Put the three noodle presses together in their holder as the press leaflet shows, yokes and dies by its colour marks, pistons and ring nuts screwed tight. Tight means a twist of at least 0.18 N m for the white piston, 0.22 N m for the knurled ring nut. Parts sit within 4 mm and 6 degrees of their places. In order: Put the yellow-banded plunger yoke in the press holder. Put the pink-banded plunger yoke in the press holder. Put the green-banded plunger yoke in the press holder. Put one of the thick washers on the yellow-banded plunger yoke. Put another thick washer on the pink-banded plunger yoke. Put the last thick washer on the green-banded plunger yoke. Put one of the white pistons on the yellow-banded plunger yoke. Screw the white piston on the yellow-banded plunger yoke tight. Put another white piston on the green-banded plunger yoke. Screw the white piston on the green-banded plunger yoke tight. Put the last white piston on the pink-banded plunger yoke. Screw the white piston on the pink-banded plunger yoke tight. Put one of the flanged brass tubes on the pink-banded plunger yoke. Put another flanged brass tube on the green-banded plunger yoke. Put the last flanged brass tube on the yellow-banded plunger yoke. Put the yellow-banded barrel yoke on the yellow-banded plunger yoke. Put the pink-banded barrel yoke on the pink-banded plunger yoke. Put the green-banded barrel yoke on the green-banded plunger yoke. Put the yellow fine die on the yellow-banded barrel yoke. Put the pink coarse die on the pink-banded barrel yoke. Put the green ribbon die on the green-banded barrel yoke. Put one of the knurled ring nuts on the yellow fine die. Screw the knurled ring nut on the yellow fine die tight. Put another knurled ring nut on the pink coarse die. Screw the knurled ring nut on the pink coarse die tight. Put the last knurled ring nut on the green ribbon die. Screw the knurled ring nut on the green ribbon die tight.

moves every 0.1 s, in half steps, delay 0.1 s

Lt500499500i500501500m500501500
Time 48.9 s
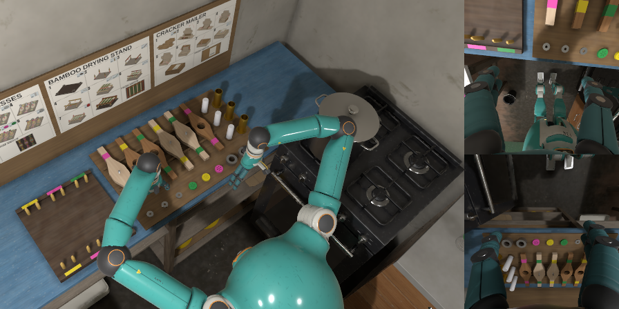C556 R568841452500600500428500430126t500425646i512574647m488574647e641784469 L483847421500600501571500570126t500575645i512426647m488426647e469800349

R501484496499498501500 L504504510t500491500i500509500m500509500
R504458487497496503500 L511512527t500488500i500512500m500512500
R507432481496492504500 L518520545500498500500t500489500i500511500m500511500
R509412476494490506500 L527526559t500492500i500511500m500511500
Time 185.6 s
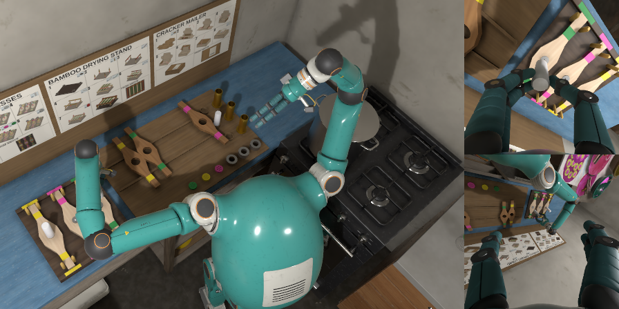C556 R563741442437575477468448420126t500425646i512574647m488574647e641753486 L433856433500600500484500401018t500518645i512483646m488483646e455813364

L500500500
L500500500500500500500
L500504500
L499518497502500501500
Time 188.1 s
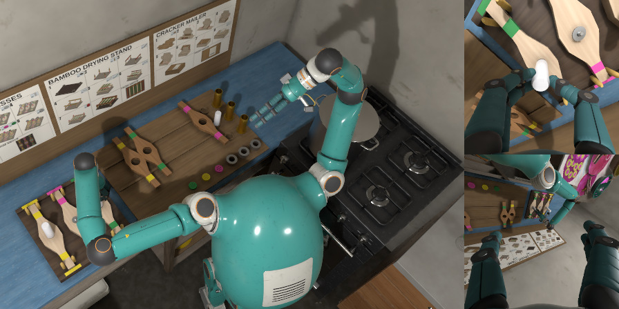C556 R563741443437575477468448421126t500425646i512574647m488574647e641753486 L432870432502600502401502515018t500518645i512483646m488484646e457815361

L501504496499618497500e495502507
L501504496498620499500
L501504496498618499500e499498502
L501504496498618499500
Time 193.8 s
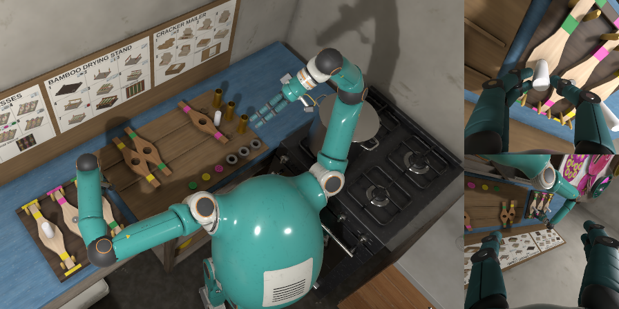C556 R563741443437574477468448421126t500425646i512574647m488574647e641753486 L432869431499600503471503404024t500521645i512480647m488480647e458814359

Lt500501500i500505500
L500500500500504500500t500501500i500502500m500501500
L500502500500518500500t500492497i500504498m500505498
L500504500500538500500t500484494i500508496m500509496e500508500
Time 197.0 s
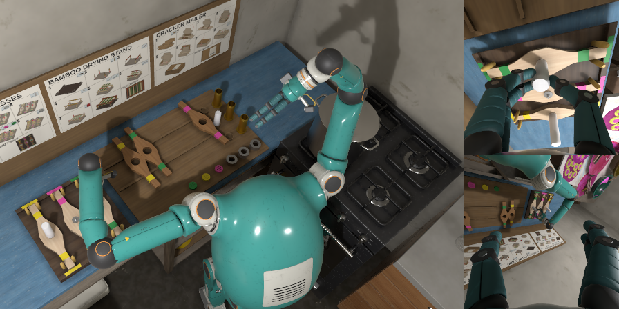C556 R563741443437575477468448421126t500425646i512574647m488574647e641753486 L432870431497600501545503411018t500518645i512483646m488483646e457819360

L500498500t500487495i500509497m500510496
L500498500500494500500t500496499i500503499m500503499
L499498502500480500500t500501500i500499500m500499500
L500498500500462500500t500502500i500498500m500498500
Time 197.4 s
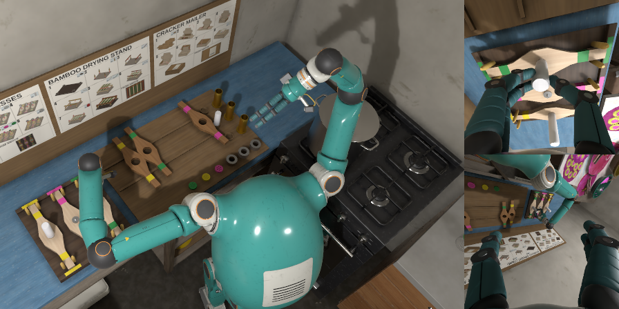C556 R563741443437575477468448421126t500425646i512574647m488574647e641753486 L432870431497600501548503412020t500519645i512483646m488482646e457819360

L500498500500428500500t500503500i500497500m500497500e499496504
L500500500500398500500t500504500i500496500m500496500
L500500500500386500500t500503500e495498507
L500498500500382500500m500497500
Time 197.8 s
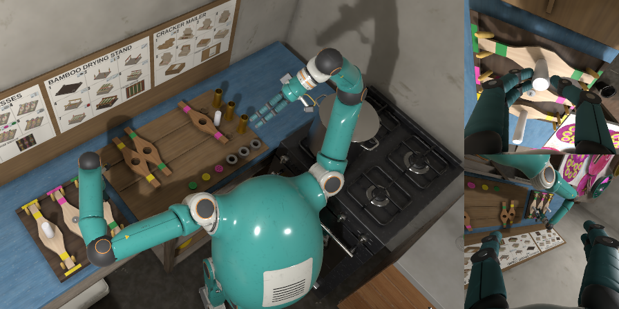C556 R563741443437575477468448420126t500425646i512574647m488574647e640754485 L432870431497600499589502455028t500523645i512479646m488479647e457818361

L500500500499382502500i500498500e498492506
L503502499499382502500t500501500e498498506
L502500501500382500500
L499498502500384500500e496496505
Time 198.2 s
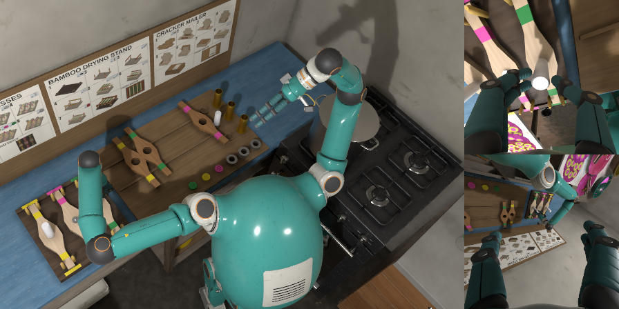C556 R563741443437574477468448420126t500425646i512574647m488574647e640754486 L433870431499600497591502542031t500525645i512477646m488477647e456817362

L500502500499382502500
L499500502499380502500e500498500
L500500500500380500500
L500498500500384500500e501502498
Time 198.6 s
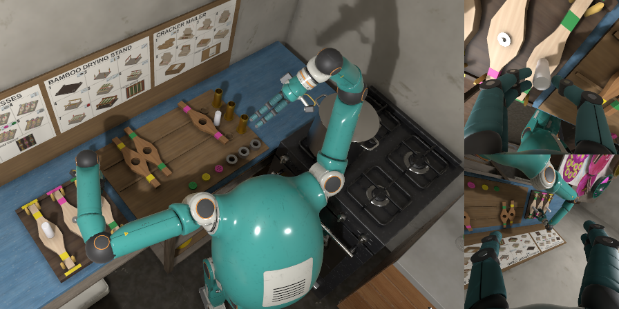C556 R563741443437574477468448421126t500425646i512574647m488574647e641753486 L433870431502600497523503597032t500525645i512477646m488476647e456816363

L500500500500384500500
L499502502500382500500e505498493
L500502500499382502500e505500493
L498500499499382502500e505502493
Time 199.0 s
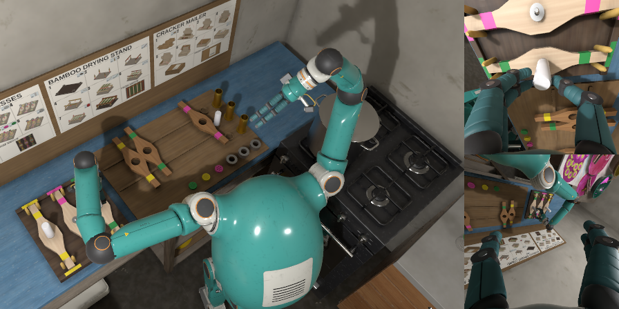C556 R563741443437574477468448421126t500425646i512574647m488574647e640753485 L433870431504600500439503579032t500525645i512477646m488476647e456815362

L499498502500382500500e501504496
L500500500500384500500
L500500500500382500500e505496493
L501502498500380500500
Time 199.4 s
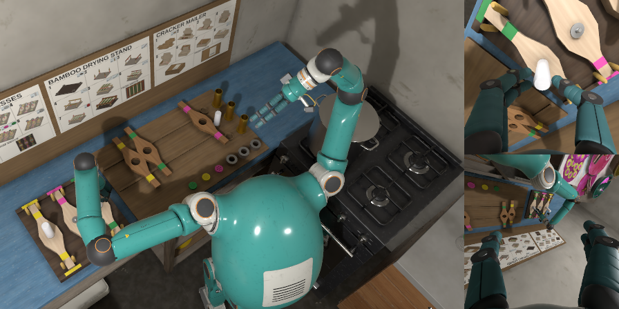C556 R563741443437575477468448420126t500425646i512574647m488574647e641753485 L432870431502600503400502501032t500525645i512477646m488476647e457816361

L500500500500382500500e505498493
L500500500500384500500e500504500
L500500500500388500500
L500500500500398500500e501498498
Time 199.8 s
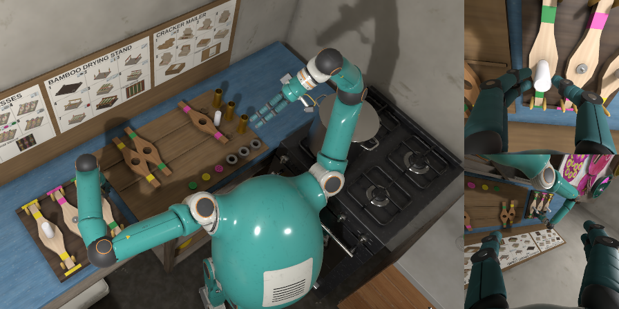C556 R563741443437575477468448420126t500425646i512574647m488574647e640753485 L432870431500600504436503423032t500525645i512477646m488476647e458816360

L500500500500438500500
L500500500500480500500
hold
L500500500500500500500
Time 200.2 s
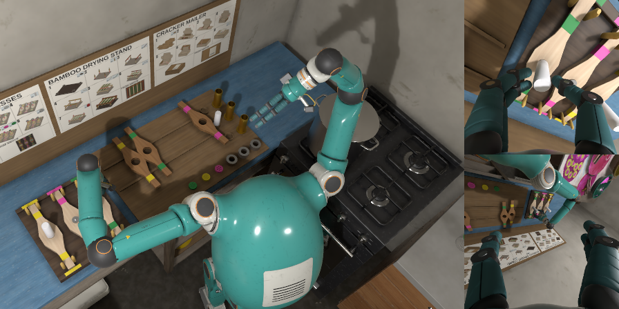C556 R563741443437575477468448421126t500425646i512574647m488574647e641753486 L432870431498600503469503405032t500525645i512477646m488476647e458815359

hold
Lt500496500i500503500m500504500
Lt500495500i500504500m500505500
Lt500495500i500504500m500505500
L500500500500502500500t500501500i500504500m500505500
Lt500501500i500504500m500505500
L500500500500502500500i500504501m500505500
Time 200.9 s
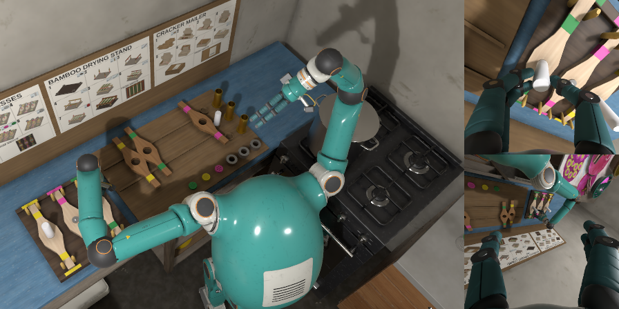C556 R563741443437575477468448420126t500425646i512574647m488574647e641753486 L432870431498600503469503405023t500522646i512481646m488482647e458815359

L500500500500504500500i500504501m500500499
L500500500500518500500i500505500
L500502500500538500500i500503500m500499500
L500502500500572500500t500493498i500505498m500507499e499504502
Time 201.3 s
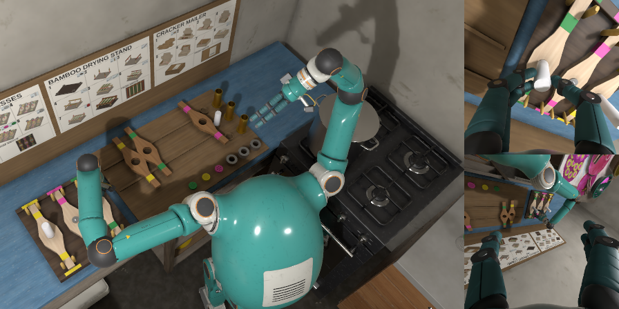C556 R563741443437574477468448420126t500425646i512574647m488574647e641753486 L432870431499600504462503407022t500523646i512485647m488483646e458815359

L500502500500602500500t500487496i500509496m500511497
L500502500500616500500t500488496i500508496m500509497e496506505
L500502500500618500500t500487496i500509497m500509497
L500500500500616500500t500486494i500509496m500510496e495504509
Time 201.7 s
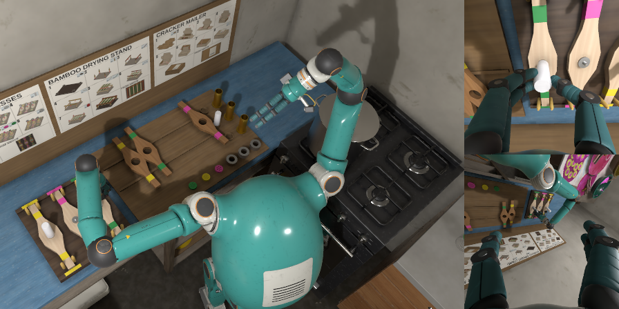C556 R563741443437575477468449420126t500425646i512574647m488574647e640753485 L433870431501600503412502453019t500522645i512486646m488485646e458816360

L500500500498618499500t500485494i500511496m500512496
L500500500501620498500t500483493i500512495m500513495e494502511
L502500501501618498500
L502500501500618500500e495502507
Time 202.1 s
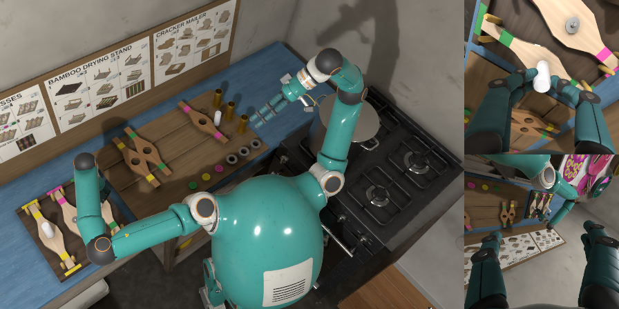C556 R563741443437574477468448421126t500425646i512574647m488574647e641753486 L432870431504600501408503540018t500521645i512486646m488485646e457816361

L500500500500618500500
L501502498500618500500e499498502
L501502498500618500500e500502500
L503500499501618498500
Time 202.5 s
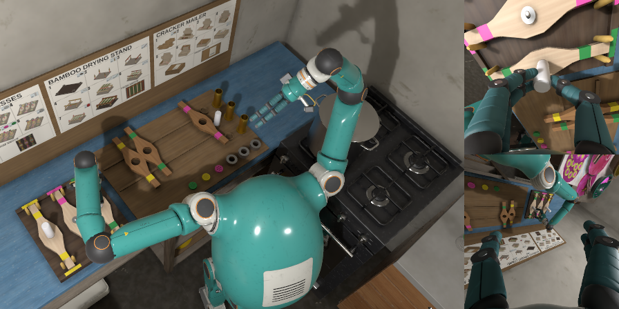C556 R563741443437574477468448421126t500425646i512574647m488574647e641753486 L432870431503600498473502596018t500521645i512486646m488485646e456815363

L503500499501618498500e501502498
L503500497500618500500e501506496
L501500496500616500500e501508496
L501502496498618499500
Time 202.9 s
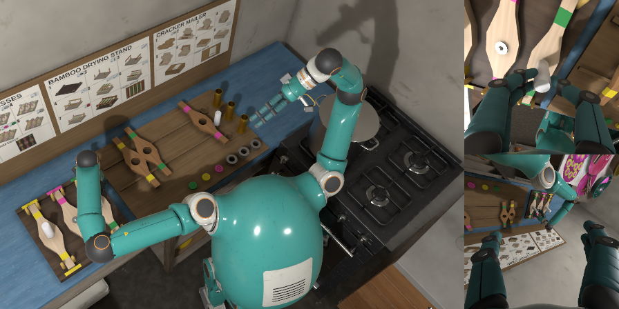C556 R563741443437575477468448420126t500425646i512574647m488574647e640753485 L432870431500600497559502581018t500521645i512486646m488485646e456816363

L501502496498618499500e502508494
L503502497501618498500
L503502497501618498500e505506491
L501502496500620500500e505508493
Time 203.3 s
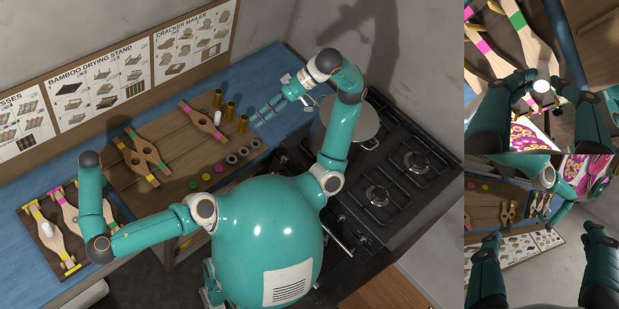C556 R563741443437575477468448421126t500425646i512574647m488574647e641753486 L432870431497600498600503505018t500521645i512486646m488485646e456817362

L501500496500618500500
L501500496498610499500e505504491
L501500498498598499500
L501500498499560497500e501506496
